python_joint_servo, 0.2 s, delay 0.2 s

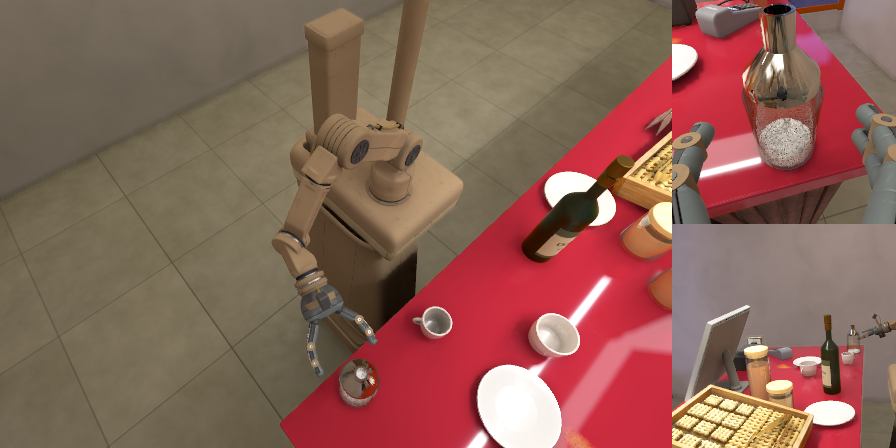R joints 85 44 100 72 74 -73, 296 -376 101, 91 -22 -34, -23 -97 0, 97, tips 0 -56 123, 10 55 124, -10 55 124. Torso joints 520. Camera 396 -485 768, -40 36 -84, 67 75 0
arm.servo_j([1.479, 0.772, 1.748, 1.257, 1.295, -1.266])
arm.gripper.move(0.097)
arm.move_thumb(0.000, -0.056, 0.123)
arm.move_index(0.010, 0.055, 0.124)
arm.move_middle(-0.010, 0.055, 0.124)
torso.move(0.520)

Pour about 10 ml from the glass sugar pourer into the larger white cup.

arm.servo_j([1.358, 0.919, 1.616, 1.399, 1.209, -1.263])
arm.gripper.move(0.062)
arm.move_thumb(0.000, -0.032, 0.124)
arm.move_index(0.010, 0.035, 0.125)
arm.move_middle(-0.010, 0.035, 0.125)
